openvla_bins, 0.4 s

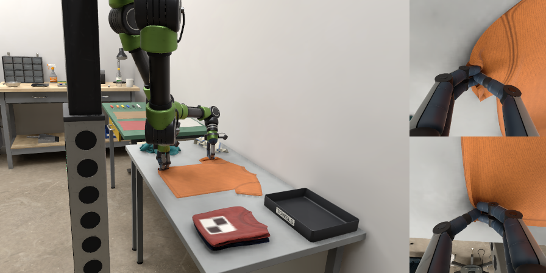R -205 151 1500, -5 96 27, 56 25 -79, 0, tips 0 -3 141, 12 7 144, -12 7 144. L 35 115 1673, -4 96 27, 15 27 -95, 0, tips 0 2 141, 12 -4 144, -12 -4 144. Base. Camera 1372, 5 -96 -27

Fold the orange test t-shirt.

128 126 126 128 128 128 0 128 129 127 128 126 127 128 127 128 130 124 123 128 128 128 0 128 123 125 128 132 126 128 132 126 128 128 128
